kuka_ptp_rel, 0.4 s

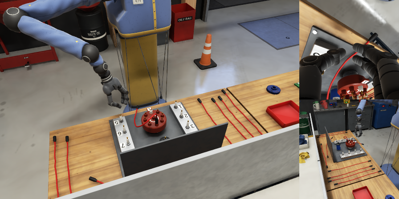R joints 87 67 -107 122 -55 -10 21, 617 -317 103, 16 27 -95, -50 85 16, 14, tips 0 -19 176, 15 17 177, -15 19 178. Torso joints 834. Base. Camera 1603 -411 1003, -72 20 -67, 30 95 -4

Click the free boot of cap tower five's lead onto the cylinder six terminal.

PTP_REL {A1 -9.75, A2 4.69, A3 1.47, A4 -2.26, A5 16.80, A6 11.55, A7 8.80}
GRIP(30.4)
